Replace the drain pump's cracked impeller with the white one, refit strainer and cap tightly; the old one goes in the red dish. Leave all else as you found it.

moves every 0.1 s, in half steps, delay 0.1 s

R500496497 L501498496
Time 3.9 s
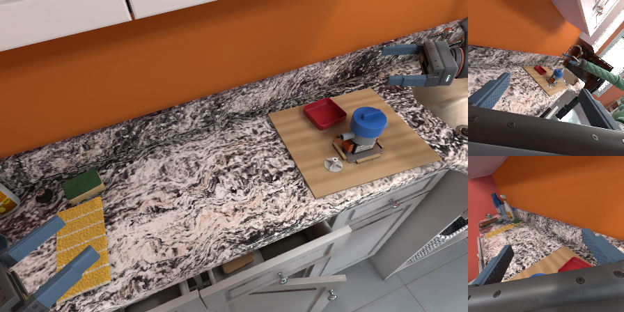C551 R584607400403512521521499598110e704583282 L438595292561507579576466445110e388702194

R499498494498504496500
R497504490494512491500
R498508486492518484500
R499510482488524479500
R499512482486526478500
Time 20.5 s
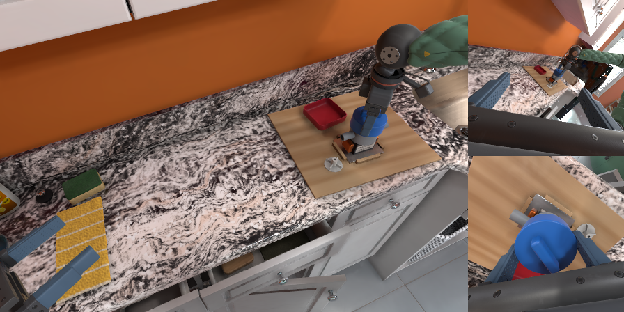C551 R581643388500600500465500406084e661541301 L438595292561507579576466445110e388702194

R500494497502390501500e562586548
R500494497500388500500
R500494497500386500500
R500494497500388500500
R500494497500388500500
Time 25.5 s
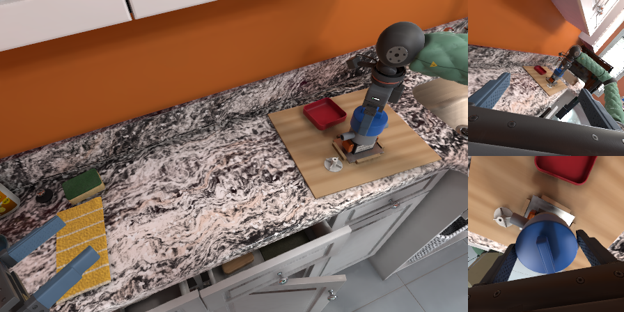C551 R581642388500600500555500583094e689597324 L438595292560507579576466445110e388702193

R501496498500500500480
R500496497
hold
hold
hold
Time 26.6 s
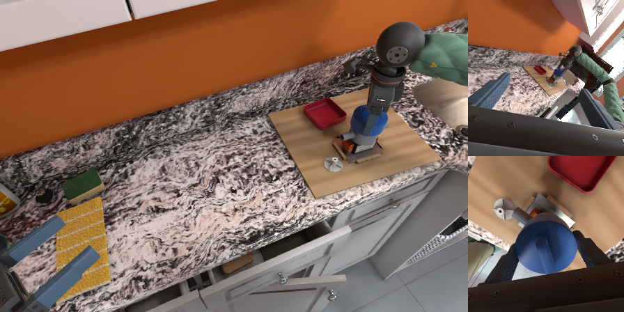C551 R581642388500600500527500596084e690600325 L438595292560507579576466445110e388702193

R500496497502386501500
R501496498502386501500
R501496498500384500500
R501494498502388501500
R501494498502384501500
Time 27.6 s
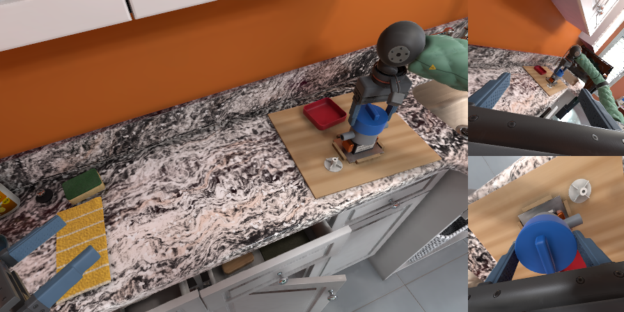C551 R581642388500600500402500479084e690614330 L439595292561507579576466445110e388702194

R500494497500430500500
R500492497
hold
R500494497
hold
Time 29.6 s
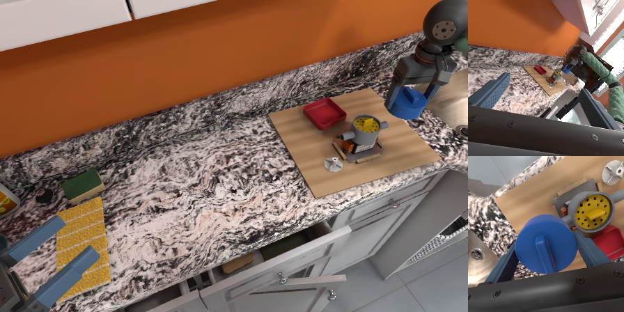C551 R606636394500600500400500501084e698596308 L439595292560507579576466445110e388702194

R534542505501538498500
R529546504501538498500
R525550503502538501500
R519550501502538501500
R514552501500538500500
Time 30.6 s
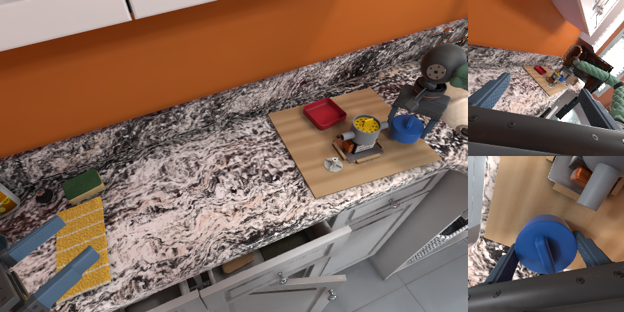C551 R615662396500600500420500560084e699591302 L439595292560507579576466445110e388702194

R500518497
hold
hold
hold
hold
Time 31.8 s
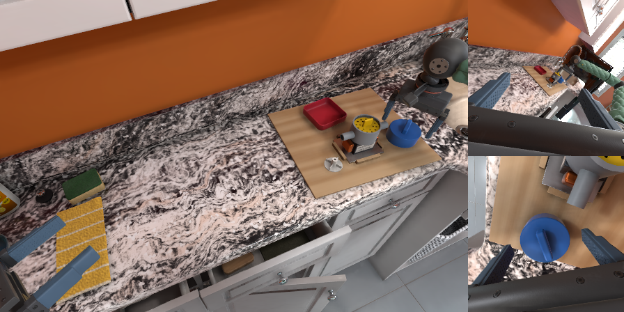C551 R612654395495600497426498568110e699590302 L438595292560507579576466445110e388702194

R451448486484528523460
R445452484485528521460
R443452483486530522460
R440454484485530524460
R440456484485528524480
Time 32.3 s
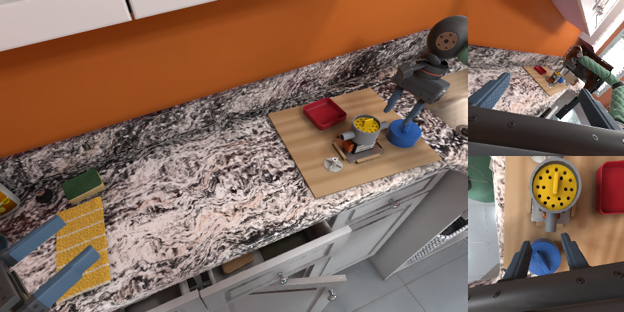C551 R598642392473595488448496585030e699593305 L439595292561507579576466445110e388702194

R440460484485528521500
R440462484485528521500
R446466486489524519500
R458472487491520516500
R477484491
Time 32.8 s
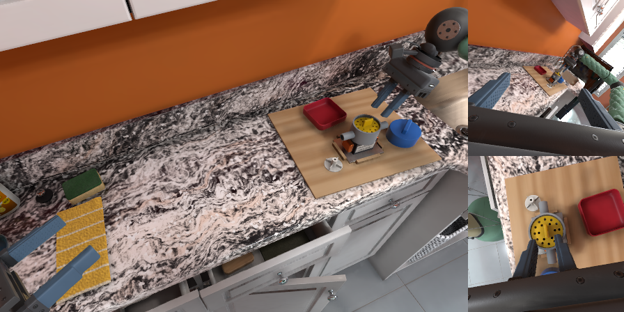C551 R584633389454588485469500595028e698595308 L439595292560507579576466445110e388702194

R494492495498504503500
hold
hold
R489518492
R480538490
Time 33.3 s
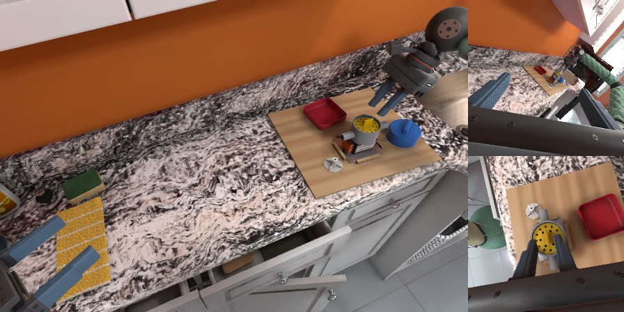C551 R582634389453587485470500595028e698595308 L439595292560507579576466445110e388702194

R483548493
R494544495
R501526496
R502506497
hold
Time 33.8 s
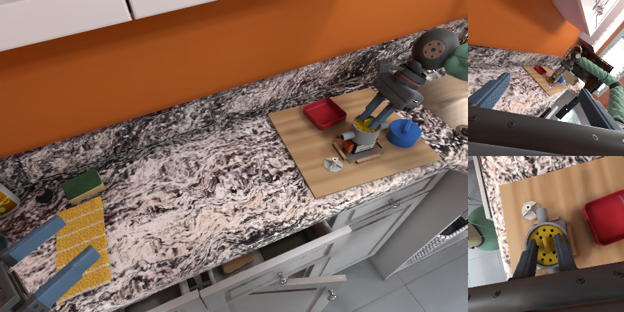C551 R580644388453587485470500595028e698596309 L439595292561507579576466445110e388702194

hold
R500498497502498501472
hold
R502496497500500500500
hold
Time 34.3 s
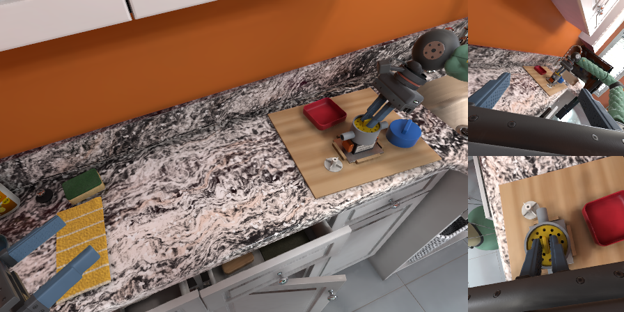C551 R580644388452587485469500595005e698597309 L439595292560507579576466445110e388702194

R500496497
hold
R500494497
R500478497
R502462501
R507456517500508500500
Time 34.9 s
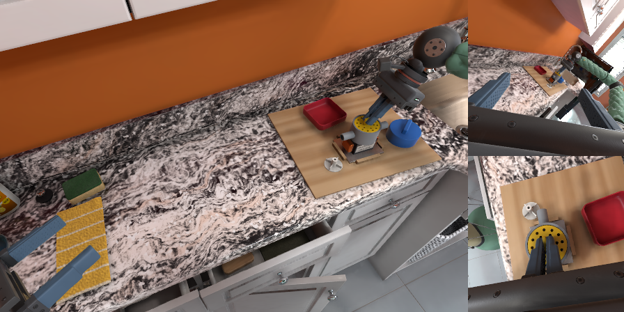C551 R580641388452587485470500595004e698596309 L439595292560507579576466445110e388702194

R515458541500516500500
R525478568500524500500
R532502588500528500500
R535526595502530501500
R535542592502532501500
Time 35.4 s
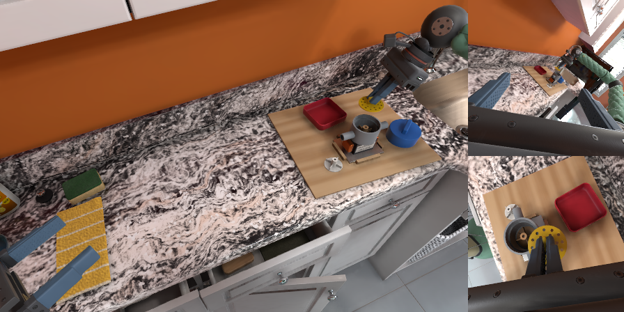C551 R586637404450587493487501599004e696595312 L439595292560507579576466445110e388702194

R530560581501532498500
R525576568501532498500
R517584547503530500500
R512588531503528500500
R506570512501518498500
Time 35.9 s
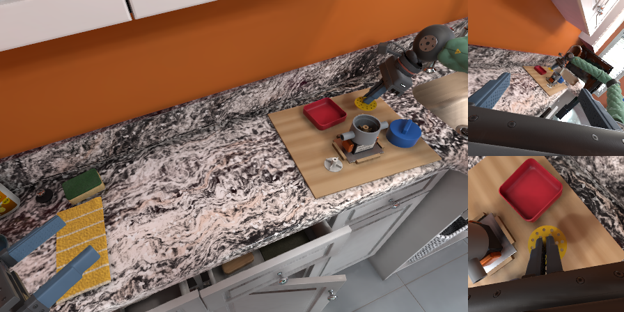C551 R592656423450586507515500599004e694597316 L439595292560507579576466445110e388702193

R502550501500510500500
R501524498
hold
hold
hold
Le492492487
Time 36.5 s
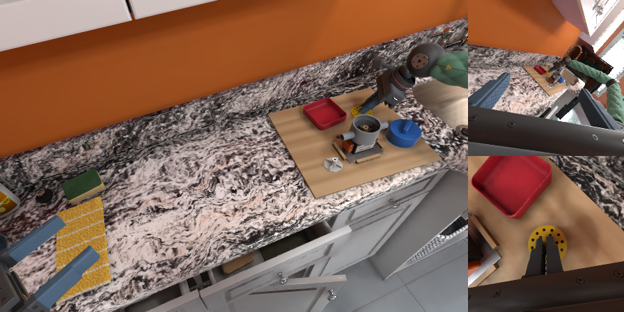C551 R593665424451587511521500598004e693597317 L439595292560507579576466445110e388702193

Le473472456
Le459454433
Le459448428
Le462442430
Le467442434
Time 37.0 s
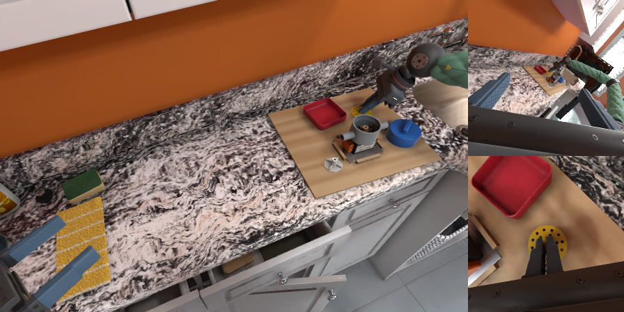C551 R592665424451587511521500598004e693597317 L439595292560507579576466445110e381694181

Le470440436
Le474440441
Le475438442
Le479438448
Le482438450
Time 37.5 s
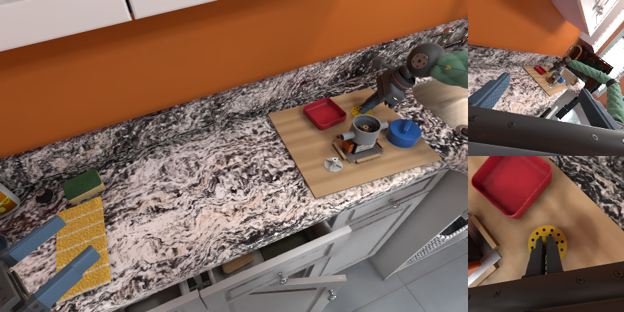C551 R593665424451587511521500598004e693597317 L439595292560507579576466445110e373678163

Le486438455
Le490440463
Le492442467
Le494440468
Le495440469
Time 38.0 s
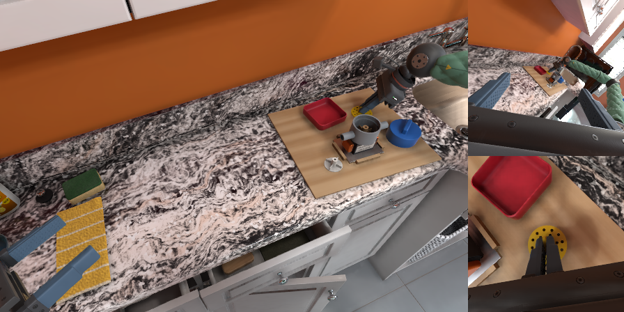C551 R592665424451587510521500598004e693596317 L439595292561507579576466445110e370661150

Le496446472
Le498448476
Le499462484
hold
hold
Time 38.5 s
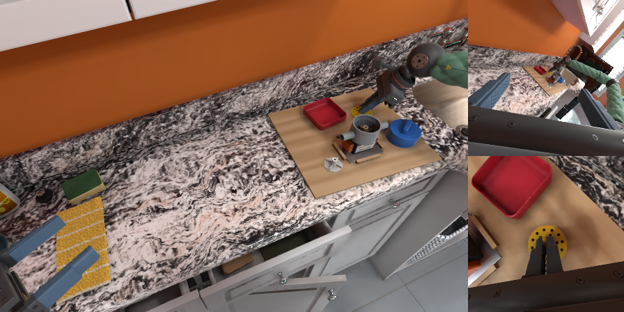C551 R592665424451587511521500598004e693597317 L438595292560507579576466445110e369647142

hold
hold
R501496496500502500524 L523504512500502503500
R501492496 L552514528502504504500
R501470498 L577522544504504505500
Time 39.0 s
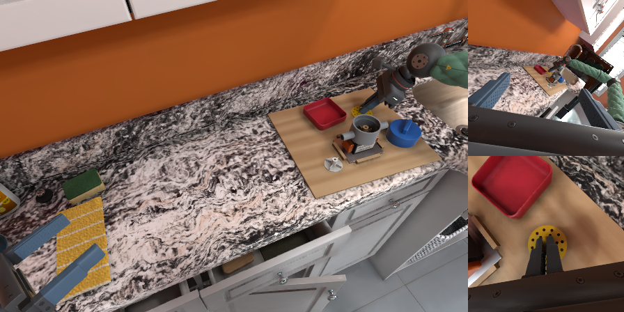C551 R593665424451587511522500598004e693596317 L441596294561508579576467444110e369647143

R499446494502502497500 L587524551504504508500
R495424476507508488500 L592526554504506508500e498468588
R487414456510516480500 L593526553502506507500e501460587
R480416436512520477500 L592526550502504507500e502462588
R475424422510520475500 L594526551504504508500e508458595
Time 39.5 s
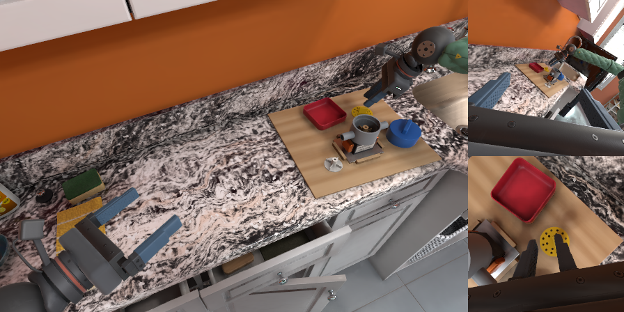C551 R591650419461590519529493595028e692587312 L464604309564509576575473440110e368639162

R474438414510520475500 L593528555503506510500e511454597
R473448411510520475500 L592528557501506508500e517450599
R472456406510520475500e460416453 L593528555502504507500e523450601
R471468407510518475500e483466480 L591526551504504508500e527454599
R478488422510516480500e496496502 L594526554504504508500
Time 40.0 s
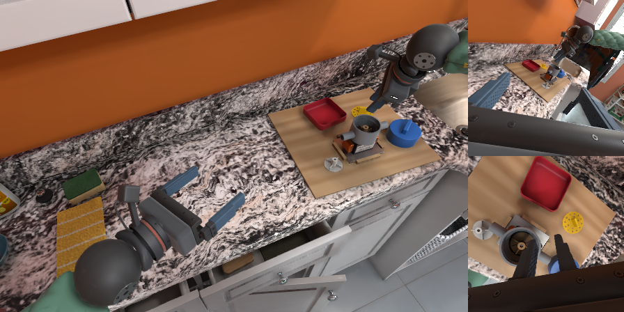C551 R583635394490594534543473586028e683558294 L491612325567512573574481435110e373624191

R486506445508512486500e489492512 L595526557503504510500
R494510471503508492500e483488513 L595530557501506508500
R497502488 L592528554502506507500
L590526553504504508500
L591526551504504508500e554538609
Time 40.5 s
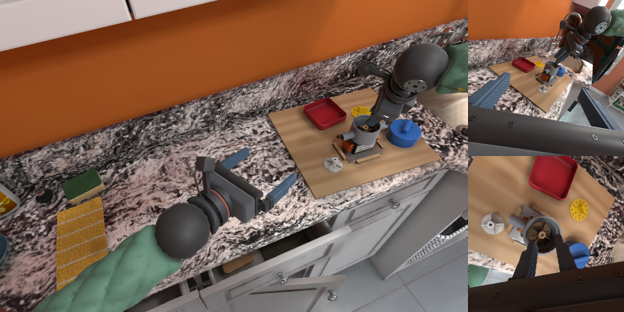C551 R581637387499593537547467582028e682556294 L513620340570515570572488431110e381625214

L594526551504506508500e559520602
L593526553502506507500e563518598
L592528554502504507500e566516593
Re494502515 L590526553504504508500e569512589
L593526553504504508500e572504585
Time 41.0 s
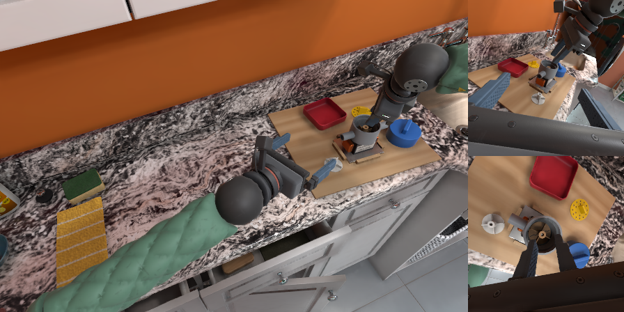C551 R581637387499593537547468582028e682557293 L539628356572519567569495427110e399632245

Re495494516 L590522553504504508500e574502581
L579524545502504507500e568504569
Re495498516 L558514532502504504500e552496550
L531512515e532500528
hold
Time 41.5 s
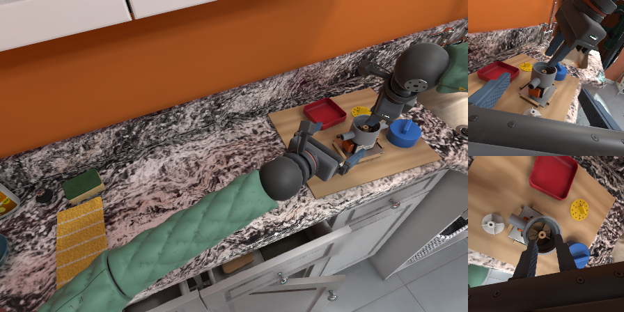C551 R581637387498593537547468582028e682555294 L557634367574521564566500425110e412632258

hold
hold
hold
hold
R501496498 L502496497
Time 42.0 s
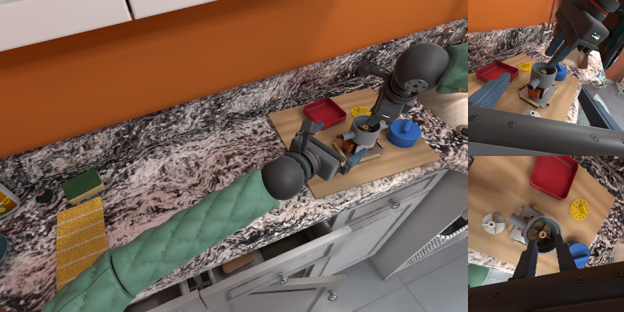C551 R581637387498593537547468582028e682556293 L557634367573521565566500425110e414633259

R501496498 L502494494
hold
hold
hold
R500500497493500500500 L516504509
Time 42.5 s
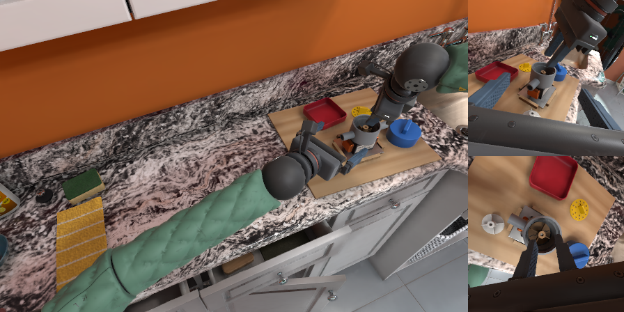C551 R581637387498593537547468582028e682556293 L557633367573521565566500425110e414633259

R500504500483500500500 L531512522
R499512502474500498500 L547520537e548514540
R499514504468500499500 L553524546e559512545
R499514502466500500500 L557526547
R498514499467500498500 L559528545
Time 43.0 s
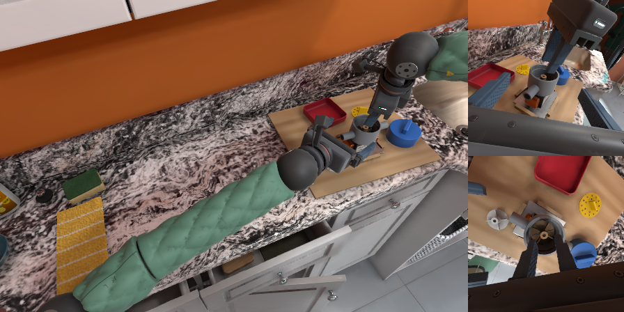C551 R581640388499599515547487588028e680561303 L568639377574521564566500425110e425637269

R498516496474500498500 L555522543e565510543
R498524496481500499500 L551520539e561506539
R500532497490500500500 L542516533e555504533
R501540496496500499492 L536516526e547504527
R501528496 L521508515
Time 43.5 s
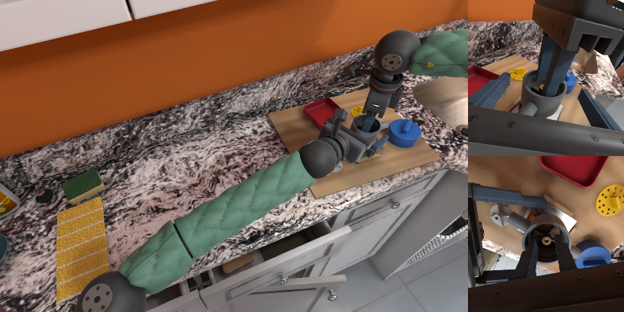C551 R581649388500600500546500589028e678564311 L581645388574521564566500425110e439640277

R500512497 L512502507502500501472
R500504497 L504498501
R500504497
R500504497
hold
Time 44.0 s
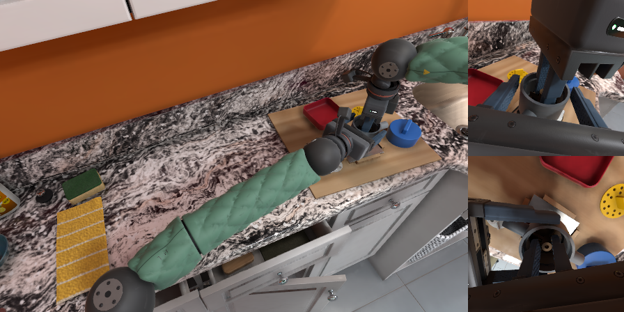C551 R581651388500600500546500589020e678565312 L582646389573521565566501425082e441640278

hold
hold
hold
R501504498500500500480 L501498496500500500480
hold
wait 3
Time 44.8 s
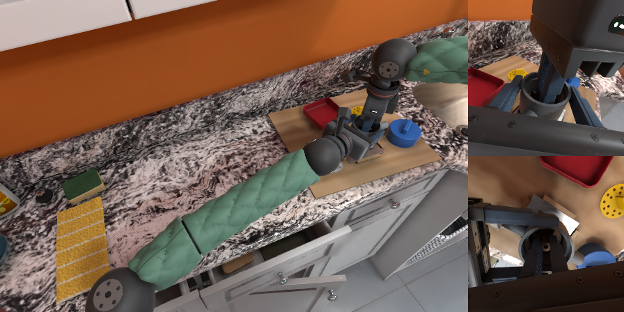C551 R581651388500600500546500589013e678565312 L582646389573521565566500425074e441641278

hold
R500502497 L502498497
R500494497 L502502497
R500488497 L502506497
R500480497 L502510497
R500472497
R501468496
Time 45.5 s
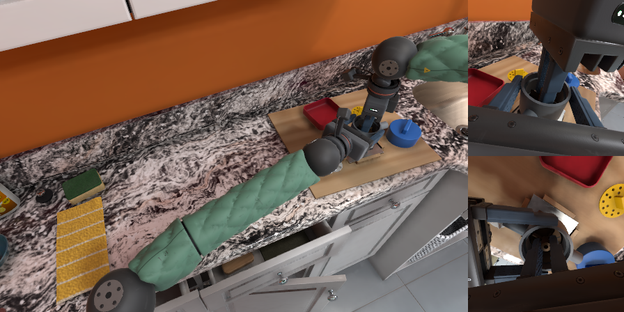C551 R581649388500600500546500589013e678565312 L582646389574520565566500425074e441642278

R500466497
R500462497
R500460497
R501460498
R501470498
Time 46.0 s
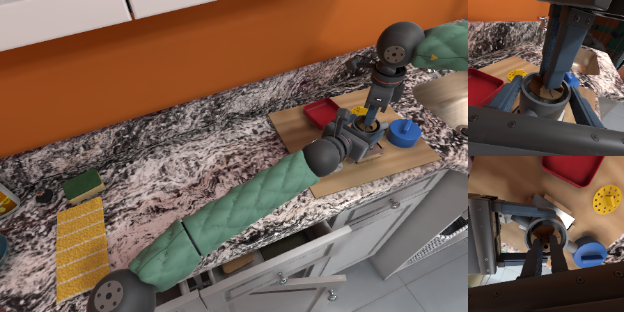C551 R581641388500600500546500589013e678563310 L582646389574519565566500425074e441642278

hold
hold
hold
R494478508500498500500 L502504497498500503536
R485464524 L499496494
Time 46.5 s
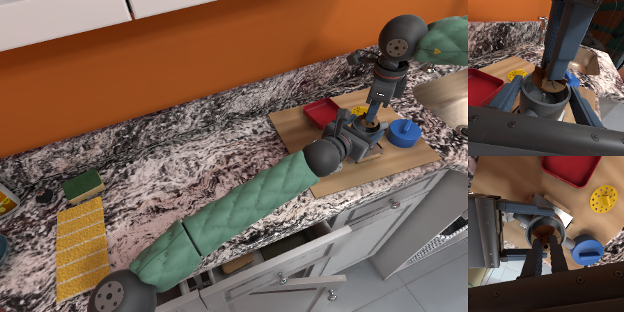C551 R580637389500600500546500589013e677562310 L582646389573520565566500425074e441643278

R469480549500496500500e462506556 L483488480499500502500
R454510573500494500500e446516584 L461476459e461478479
R447536583500494500500e441528598 L438466442498498499500e439480465
R449552584502494501500e441534598 L426458431
R454562577502494501500 L423462429498500499500
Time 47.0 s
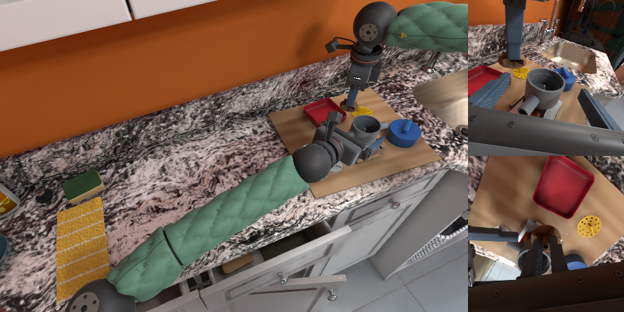C551 R569642408500600499542501591013e665565327 L570641379573520566567499426110e428641270

R460568572502494501500 L423462429500500497500
R468576558 L419462431e423478439
R476576540502496501500 L419466434498500499500e427466437
R489564519 L418462436498500499500e429458434
R498548503e484526528 L417466434500500497500e430456427
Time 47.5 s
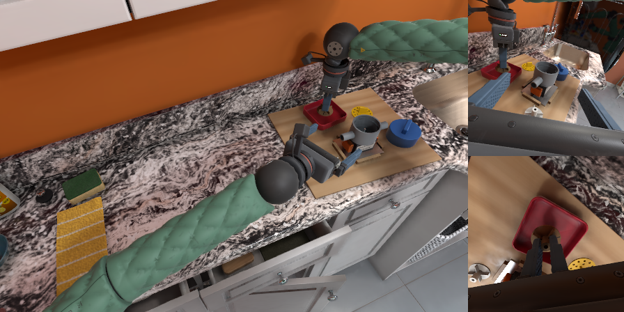C551 R562659421500600499538501592013e657572340 L551633364572520566568498426110e411638257

R501526496e490520517 L415466436500498497500e432450421
Re491518513 L414470438e435446416
L413464439500500497500e439434411
L414470442500500497500
L425474450
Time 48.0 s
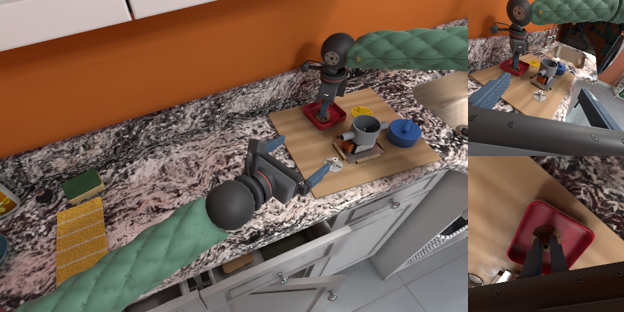C551 R561664421500600500538500592013e656575343 L528624348572518567569496427110e393627235

R501500498 L443480459498500499500e469442433
L470486476e485458462
Le497478488
hold
hold
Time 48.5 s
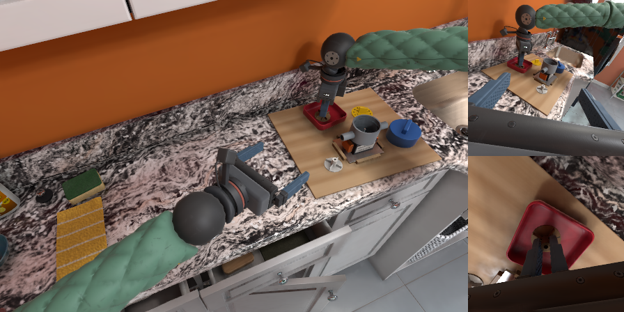C551 R561664421500600500538500592013e656575343 L518621342572518567569495428110e385617221

L501498496
hold
R500500497500500500517
hold
hold
